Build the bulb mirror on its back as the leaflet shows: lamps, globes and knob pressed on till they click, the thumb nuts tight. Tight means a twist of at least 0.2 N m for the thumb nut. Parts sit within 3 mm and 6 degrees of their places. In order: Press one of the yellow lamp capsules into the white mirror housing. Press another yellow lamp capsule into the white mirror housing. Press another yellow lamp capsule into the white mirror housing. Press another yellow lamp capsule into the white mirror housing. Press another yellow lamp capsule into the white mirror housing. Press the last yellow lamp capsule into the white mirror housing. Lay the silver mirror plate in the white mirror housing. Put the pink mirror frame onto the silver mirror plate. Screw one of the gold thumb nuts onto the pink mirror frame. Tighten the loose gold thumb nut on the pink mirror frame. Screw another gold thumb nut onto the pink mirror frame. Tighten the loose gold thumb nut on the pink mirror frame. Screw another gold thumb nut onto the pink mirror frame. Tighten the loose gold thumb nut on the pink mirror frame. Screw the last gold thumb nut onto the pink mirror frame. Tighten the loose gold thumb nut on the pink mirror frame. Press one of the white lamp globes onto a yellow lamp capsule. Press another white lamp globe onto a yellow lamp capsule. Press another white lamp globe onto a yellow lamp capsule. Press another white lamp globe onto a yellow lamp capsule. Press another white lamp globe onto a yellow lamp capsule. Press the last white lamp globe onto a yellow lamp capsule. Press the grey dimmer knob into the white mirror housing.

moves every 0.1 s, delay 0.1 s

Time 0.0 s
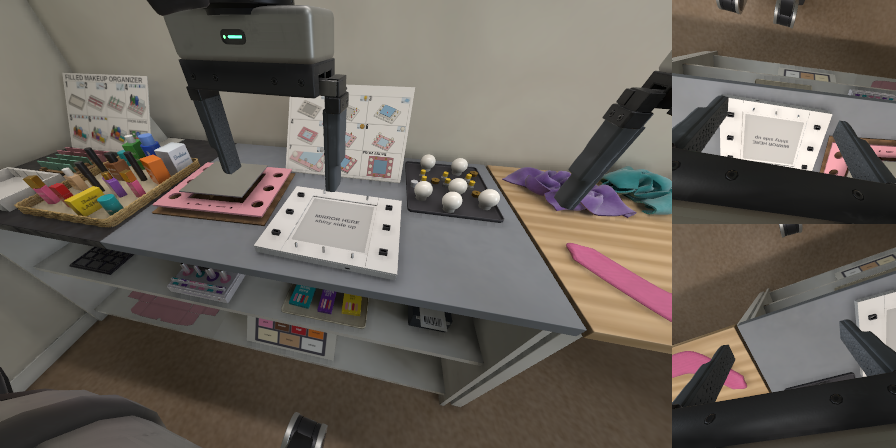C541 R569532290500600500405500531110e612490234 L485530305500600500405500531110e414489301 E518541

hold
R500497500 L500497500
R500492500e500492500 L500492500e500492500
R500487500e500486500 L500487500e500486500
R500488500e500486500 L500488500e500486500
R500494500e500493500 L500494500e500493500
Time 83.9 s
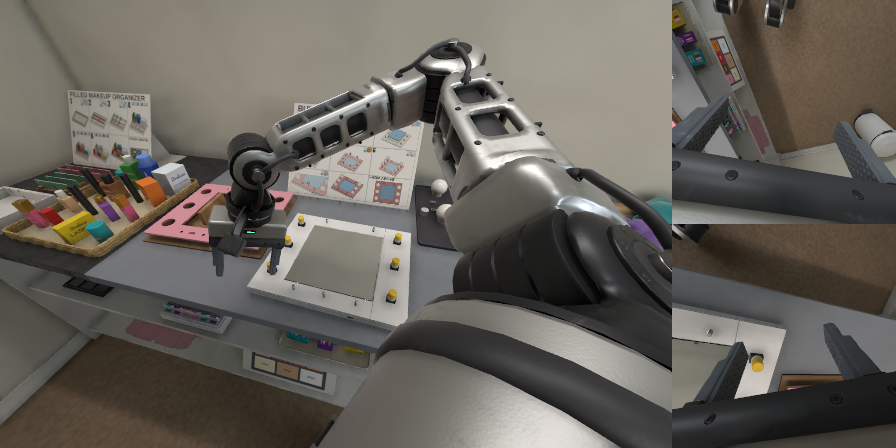C539 R458584319474596493407473476080e541512343 L419510236500600500432500427110e402488176 E452539

B500500534
L500500501 B500500521
R501500501
hold
hold
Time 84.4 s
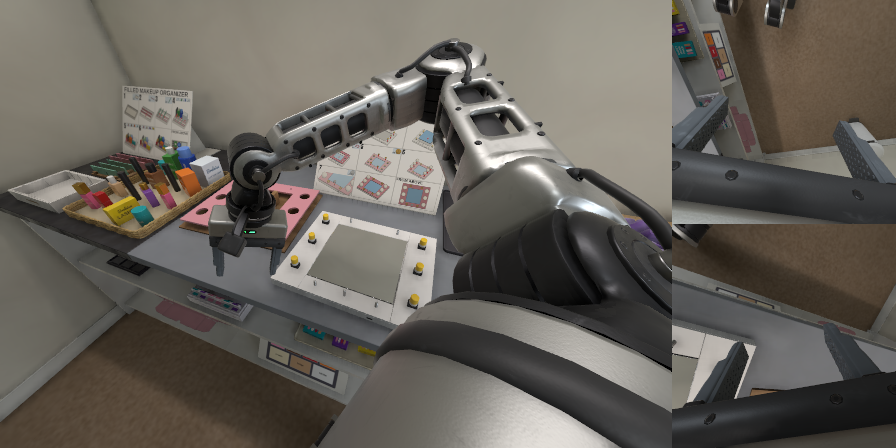C539 R458584319474596493407473476080e539512344 L419510236500600500432500427110e402488174 E452539

hold
R500500501
R501498509500502499500
R502496521500505498503
R504497537501508496500
R506499549501511494500
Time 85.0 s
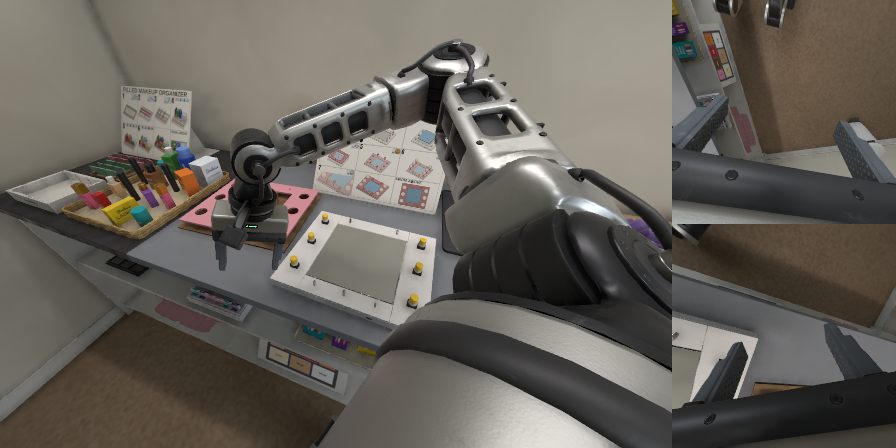C539 R459583325475597495405475481083e541513344 L419510236500600500432500427110e402488174 E452539

R507501556501513494500
R507500558501513494503e498500500
R507500557501513493500
R506500557501513493500
R507501557500513494500
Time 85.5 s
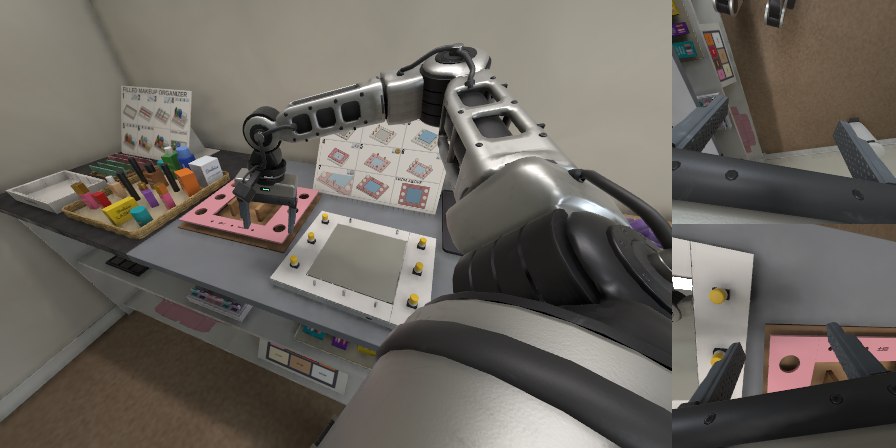C539 R463583358488599501401488506086e539514344 L419510236500600500432500427110e402487174 E452539

R507500557500513494504
R506500556500513494500
R505500552499512494500
R505500541499509495500
R503500528500506497500
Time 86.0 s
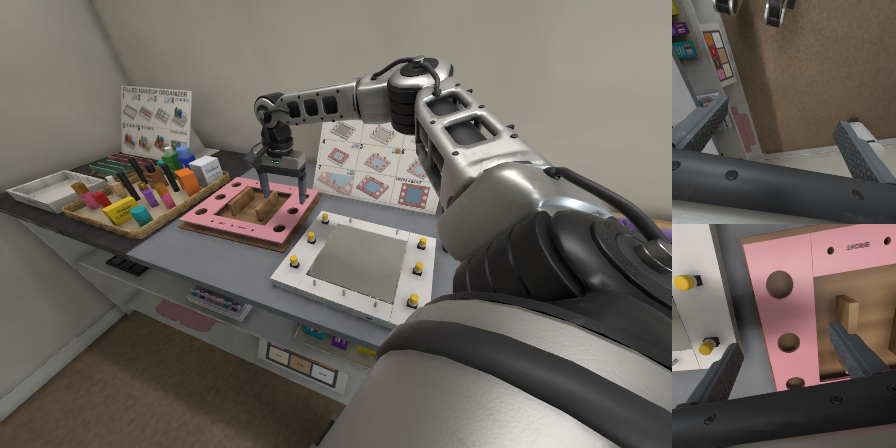C539 R467583384498600500404498526090e526518345 L419510236500600500432500427110e402487174 E452539

R501500514501504498500
hold
R500500501501500500500
R500500500
hold
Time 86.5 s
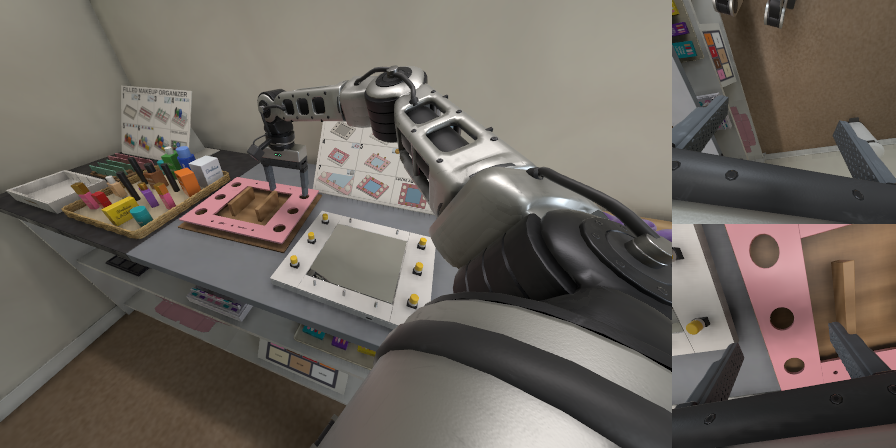C539 R467583389500600500405500530090e523519345 L419510236500600500432500427110e402487174 E452539

R500501500
R499506500
R499514500
R499523500
R499529501e494511501
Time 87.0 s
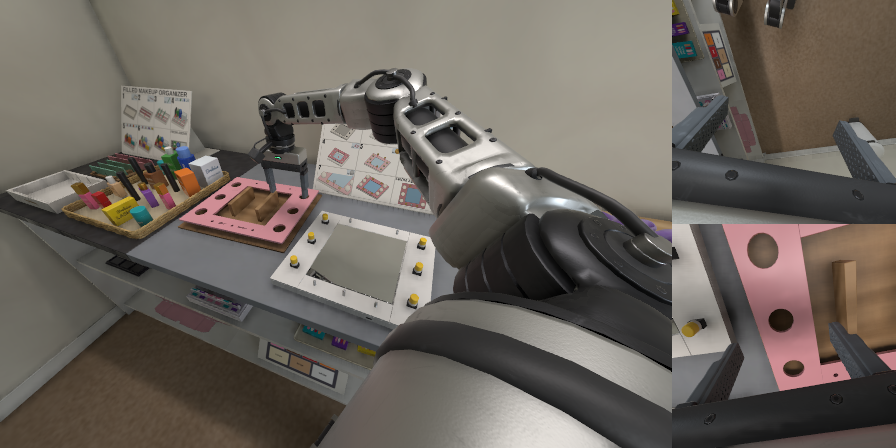C539 R467587389500600500405500531090e523521345 L419510236500600500432500427110e402487174 E452539

R499528501e493511501
R499524500e495511501
R500518500e497509501
R500512500e499505500
R500506500
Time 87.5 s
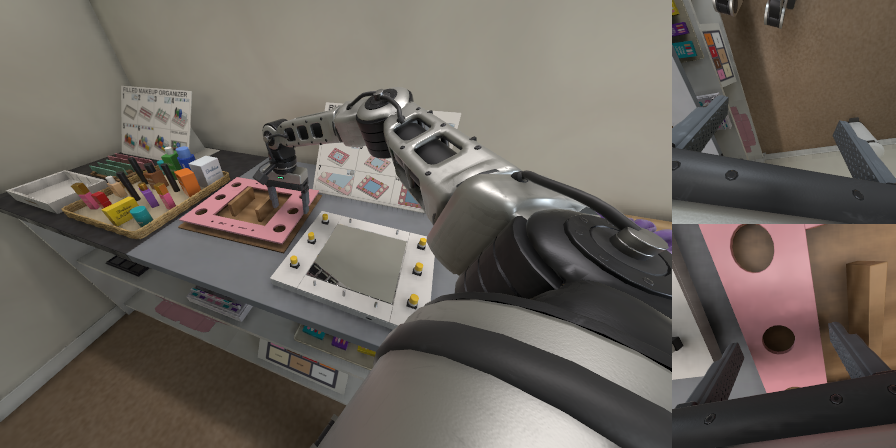C539 R467600390500600500405500531090e521526345 L419510236500600500432500427110e402488174 E452539

hold
hold
R500500500500500500460
R500500500500500500460
R500500500500500500460
R500500500500500500490
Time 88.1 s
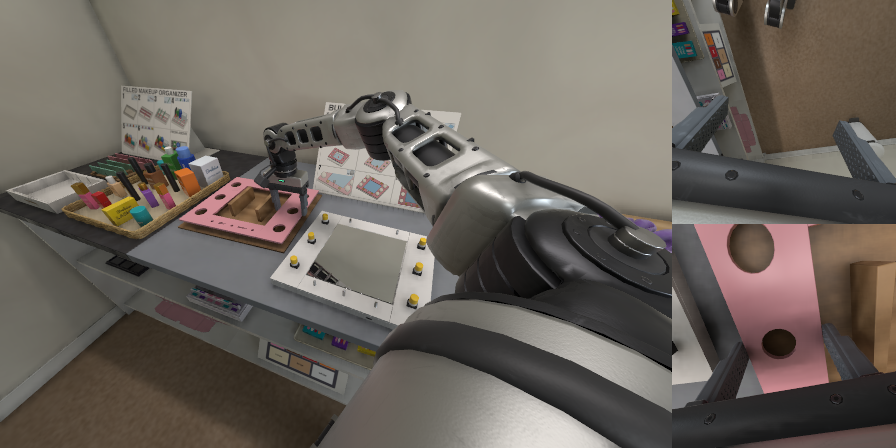C539 R467601389500600500405500530077e520526345 L419510236500600500432500427110e402487174 E452539

R500500500500500500490
R500500500500500500490
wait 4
R500491500
R500481499
R502470496500499501500
R507466489500498502500
R517476476500496502500
